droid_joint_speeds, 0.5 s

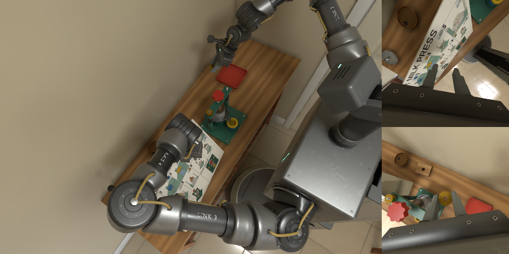R joints 117 41 -122 114 -44 -4 -57, 577 -216 1121, 40 30 -87, 61 -79 1, 29. L joints 119 30 -111 128 -70 16 -57, 425 200 1131, 0 0 -100, -89 -45 0, 35. Torso joints 839. Base. Camera 191 359 1993, 32 -28 -91, -82 -56 -11

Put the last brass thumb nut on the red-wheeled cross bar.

[-0.04, 0.14, 0.01, 0.40, 0.10, -0.02, -0.40, 0.79, 0.00, 0.00, 0.00, -0.01, 0.00, 0.00, -0.01, 0.68, 0.001, 0.000, 0.000, 0.000]
